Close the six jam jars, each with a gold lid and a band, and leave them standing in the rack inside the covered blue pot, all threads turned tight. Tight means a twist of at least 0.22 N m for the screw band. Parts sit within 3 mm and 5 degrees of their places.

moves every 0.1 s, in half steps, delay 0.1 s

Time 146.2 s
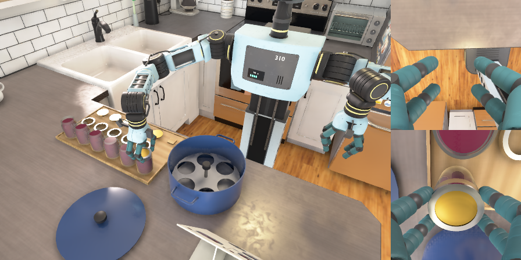C540 R453664415500600499547501588047t519469630i519532631m481532631r481469631e460615491 L611634392500600500414500552038t518527631i519473631m481473631r481527631e682595415

R500524502500598498500
R500524502500596500500
R498524502500596500500
R498526502502598500500
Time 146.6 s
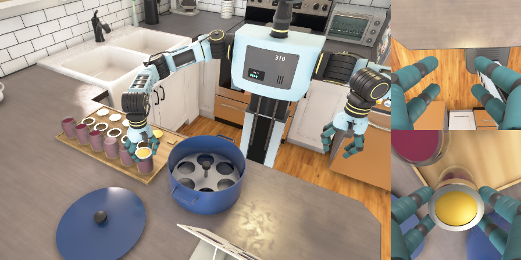C540 R453664415500600499589500545047t519469630i519532630m481532631r481469631e460616491 L612634392500600500414500552038t518527631i519473631m481473631r481527631e682595415

R496526501502588500500
R496526501502568500500
R496526503502550500500
R496526503502540500500
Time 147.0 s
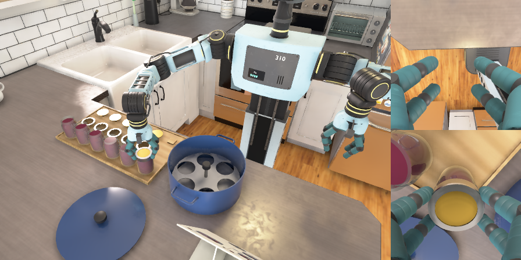C540 R453664415500600499600500505047t519469630i519532630m481532631r481469631e460617490 L612634392500600500414500551038t518527631i519473631m481473631r481527631e682595415

R494504499500494500500
hold
hold
hold
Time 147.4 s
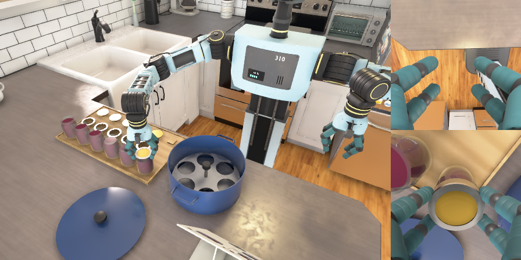C540 R453664414500600499600500507047t519469630i519532630m481532631r481469631e460617490 L611634392500600500414500552038t518527631i519473631m481473631r481527631e682595415

hold
hold
R500486502500498500500
R504466501
R514432498500492500500
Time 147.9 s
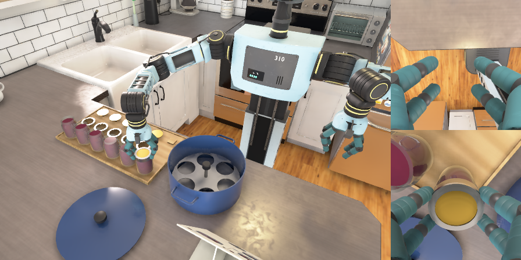C540 R453663414500600500600500508047t519469630i519532631m481532631r481469631e460616490 L611634392500600500414500552038t518527631i519473631m481473631r481527631e682595415

R528402496500484500500
R547380491500474500500e501452469
R562374484500464500500e503434465
R578380478500460500500e506422461
